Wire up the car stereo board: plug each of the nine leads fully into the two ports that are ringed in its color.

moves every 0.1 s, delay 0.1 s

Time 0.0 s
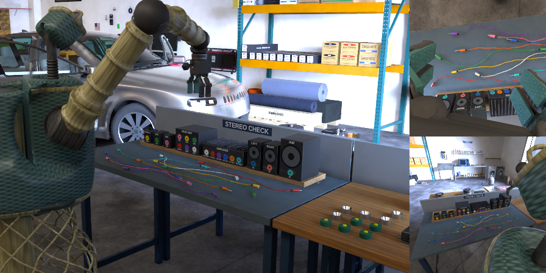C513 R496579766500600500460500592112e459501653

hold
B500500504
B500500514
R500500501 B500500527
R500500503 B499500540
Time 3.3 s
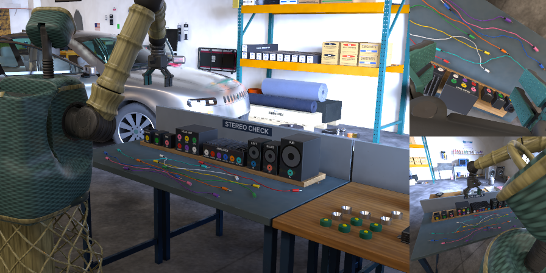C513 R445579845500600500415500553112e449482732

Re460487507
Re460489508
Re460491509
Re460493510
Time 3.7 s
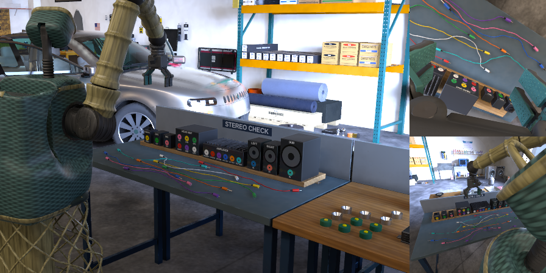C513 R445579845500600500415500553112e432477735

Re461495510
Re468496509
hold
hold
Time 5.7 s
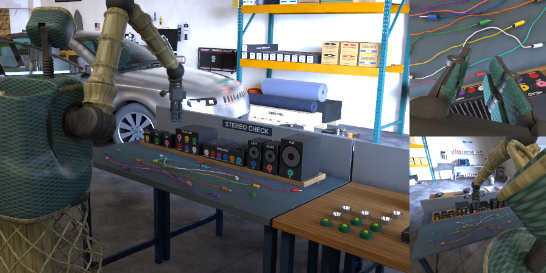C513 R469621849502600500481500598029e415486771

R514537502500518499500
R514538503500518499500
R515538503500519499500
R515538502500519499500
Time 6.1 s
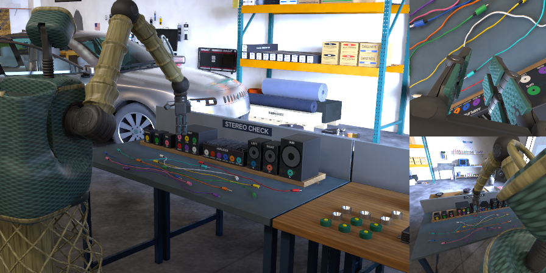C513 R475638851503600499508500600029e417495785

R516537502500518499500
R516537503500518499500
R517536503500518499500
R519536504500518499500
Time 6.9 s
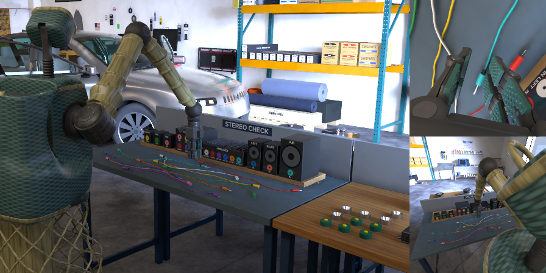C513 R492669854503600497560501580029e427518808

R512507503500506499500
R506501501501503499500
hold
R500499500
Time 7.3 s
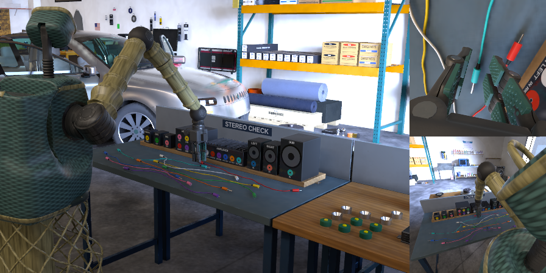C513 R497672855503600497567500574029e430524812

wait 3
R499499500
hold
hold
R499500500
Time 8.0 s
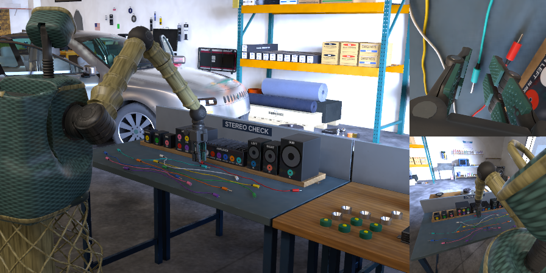C513 R496671855503600497567500574029e430523811

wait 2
R500503501500498500492
R499507502500497500500
R499513502500496500500
R500516502500495500500
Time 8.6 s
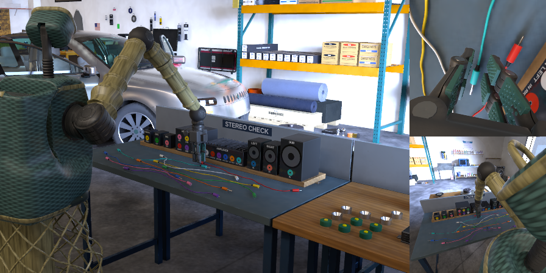C513 R496673855504600497565500576021e430524812

R500514501500496500500
R500510500
R500504500500500500500
hold
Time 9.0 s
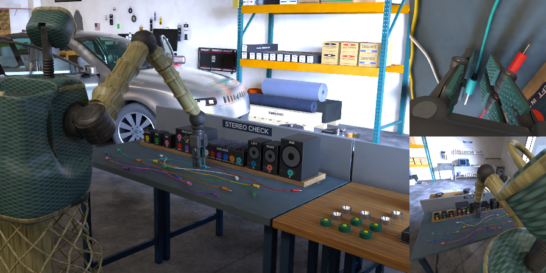C513 R496679856504600497561500579021e433528813

hold
R500501500500500500478
hold
hold
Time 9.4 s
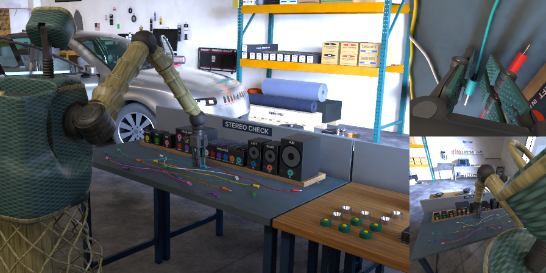C513 R496679856503600497562500579017e434528813

R499500499
hold
hold
R500500500
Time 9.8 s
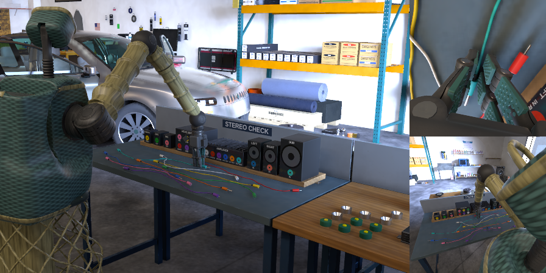C513 R496679856503600497562500579011e434528813

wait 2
R500496498
R501491494500499500500
R504484488500495500500
R509480481500491500500
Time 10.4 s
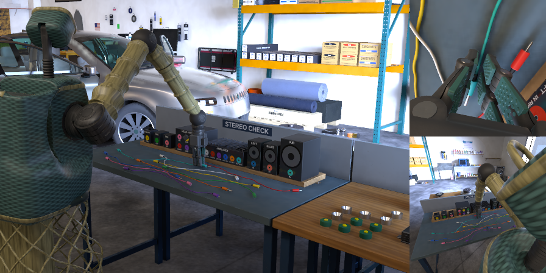C513 R496677854503600497560500580011e433526812

R518481472500487500500
R527484466500485500500
R533489464499484500500
R535493465499483500500
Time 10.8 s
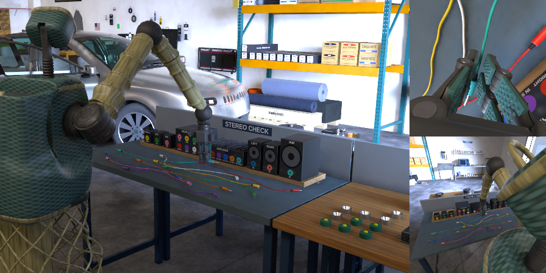C513 R506669841504600498543500590011e441517802

R536495465500483500500
R537496464500483500500
R537497464500483500500
R537498466500483500500e537498465
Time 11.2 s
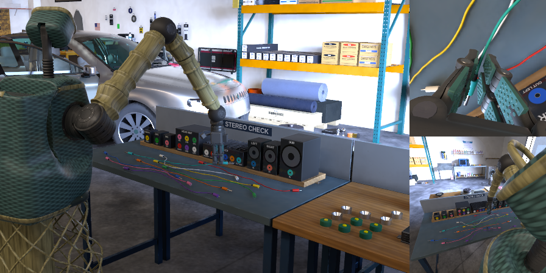C513 R522667826504600499518500598011e457514788

R537498466499483500500e535499464
R537497465499483499500
R537497465500483499500
R536497466500483500500
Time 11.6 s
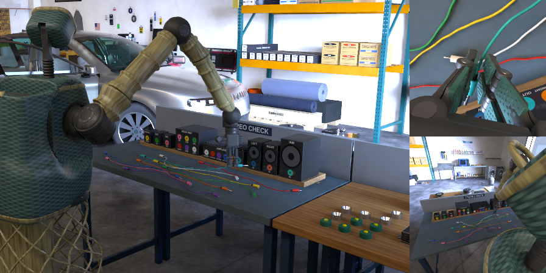C513 R538666810505600500491500600011e473513772

R536497466500483500500
R537498465500483499500
R536498465500484499500
R536497466500484500500
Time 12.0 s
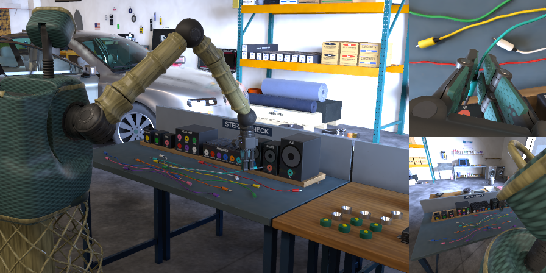C513 R555665795504600502466500594011e486515754

R536497466500483500500
R538498466500483499500
R538499467500483499500
R536500469499484500500
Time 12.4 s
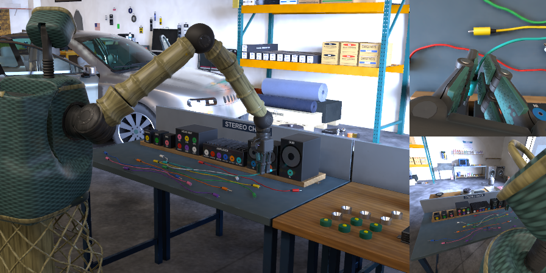C513 R572664780504600503443500582011e497520736

R532502474499486500500
R527503481500488499500e516518474
R519504489500492499500
R511503495500496499500
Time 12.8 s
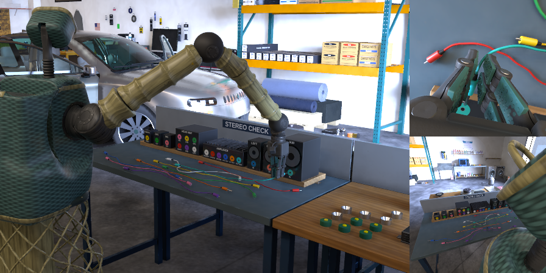C513 R585666770503600503428500569011e505528722

R504502499500498500500
hold
R498498501500500499500
hold
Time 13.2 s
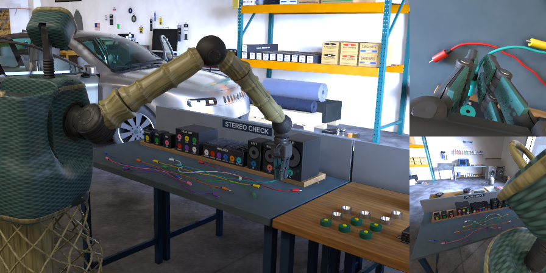C513 R587667769503600504426500567011e507530720

hold
hold
hold
hold
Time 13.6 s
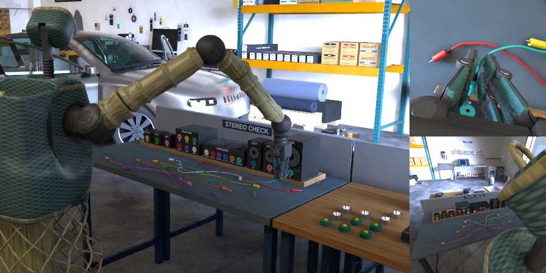C513 R587667769504600504426500567011e507530720

R499498501
hold
hold
R500500500
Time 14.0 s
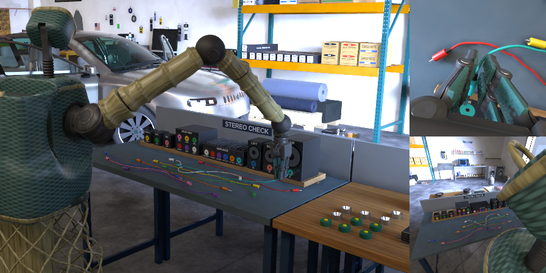C513 R587666769504600504426500567011e507530720

hold
R499499502
R499499504500499500500
R500500505
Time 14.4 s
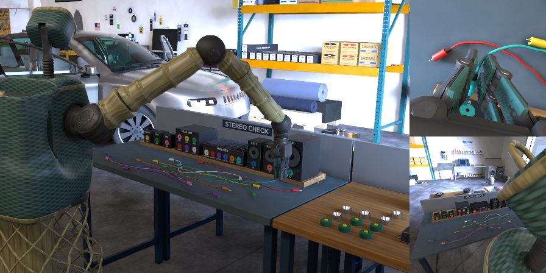C513 R587667770504600504426500567011e507530721

R500500506500499500500
R500500506500499500500
R501499505
R502499504
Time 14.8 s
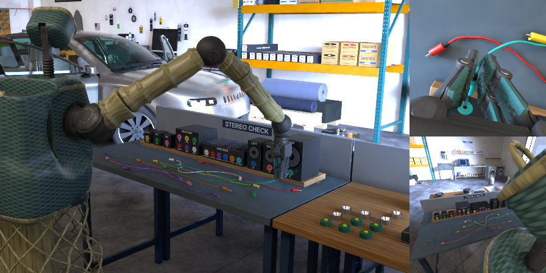C513 R588667772503600504425500566011e507531722

R502499504
R503500504
R503499505
R504500505
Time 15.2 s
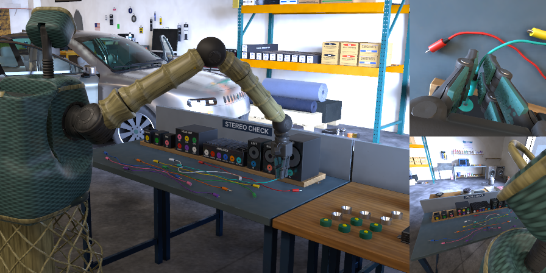C513 R589667774503600504425500566011e508532723

R504500504
R503499504
R503499504
R504499505
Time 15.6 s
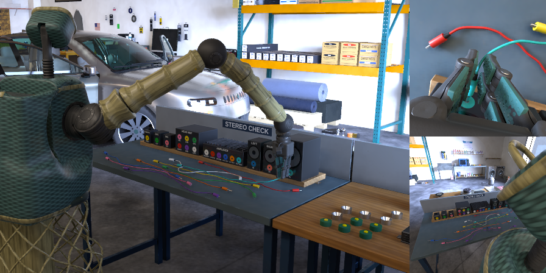C513 R590667775503600503425500566011e509534725

R505500506
R505500507501500499500
R505500508502500498500
R506500508
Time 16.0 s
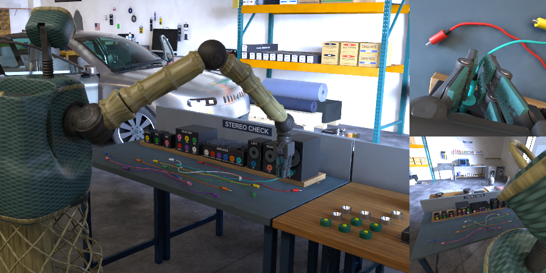C513 R591667776503600503425500566011e509535726

R508500510502499498500
R508500510502499498500
R506500508
R506500508
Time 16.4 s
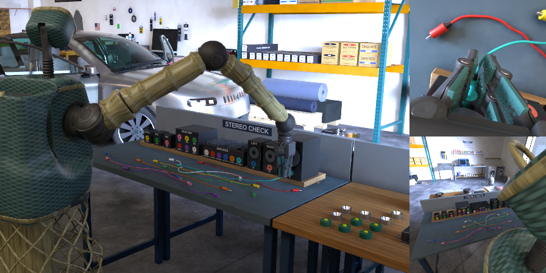C513 R593667778504600504425500566011e510536726

R506500508
R508500510502500498500
R509501511
R511501513
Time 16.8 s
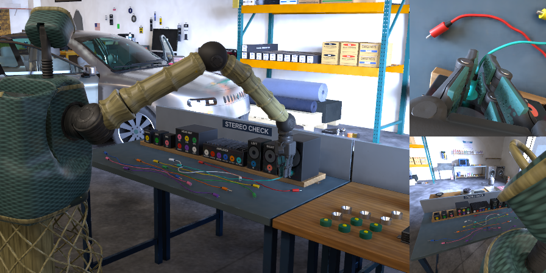C513 R593667778503600504425500566011e510537727

R502502502500500500500
hold
hold
hold
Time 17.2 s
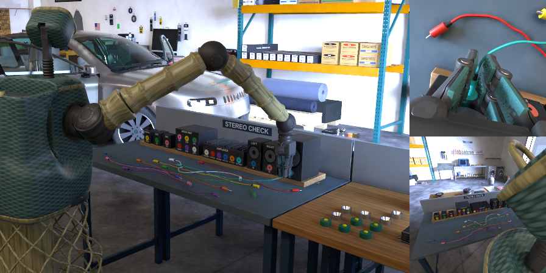C513 R593667778503600504425500566011e510536727

R502503503
hold
R502502502
R501502501
R500502500
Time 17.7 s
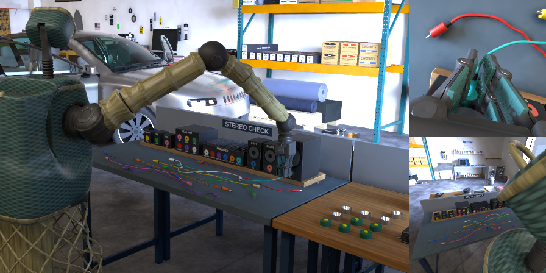C513 R593667778503600504425500566011e510536727

hold
hold
R500500500
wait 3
R499499500
hold
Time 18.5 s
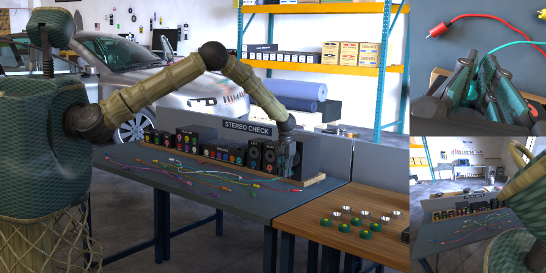C513 R593667778503600504425499566011e510536727

hold
hold
R499499500500500500518
hold
hold
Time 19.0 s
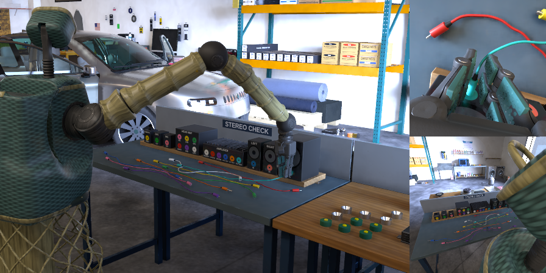C513 R593667778503600504425499566025e510536727

hold
hold
R497498500
R493496500
R485491502500498500500
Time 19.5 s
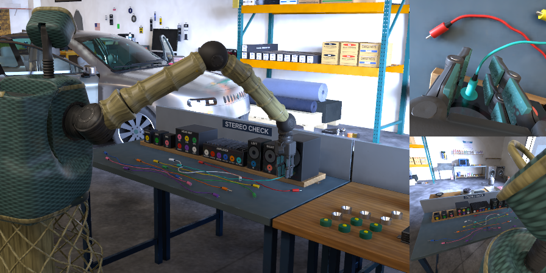C513 R593667778503600504425499566029e510536727

R477485506500494500500
R468484513500490500500
R460487521499486500500
R457491528499484500500
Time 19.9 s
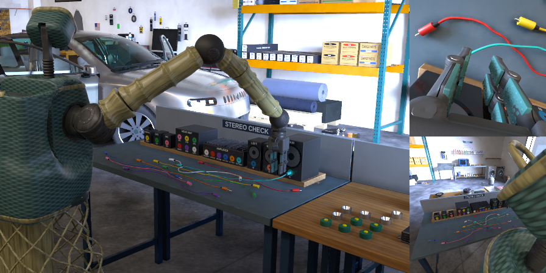C513 R584662781503600504419499559029e505528726

R458495531499484501500
R459499532499484501500
R460501533500483501500
R460501533500483501500e494495511
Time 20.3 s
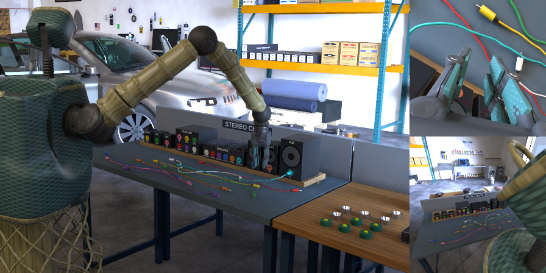C513 R565660794502600503407500538029e499521731

R460501534500484501500e494496513
R460502534500484500500e493497516
R460502534500484500500
R459502534500483501500
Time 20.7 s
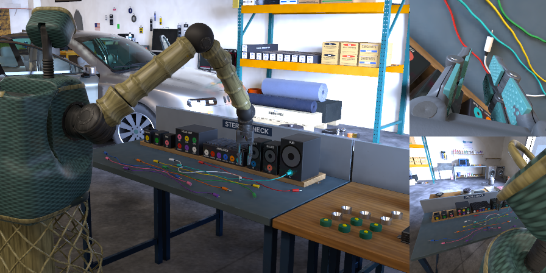C513 R548661809501600503401500514029e496519738

R460502533500484501500
R461502533500484500500
R461502534500483500500
R459502534500483500500
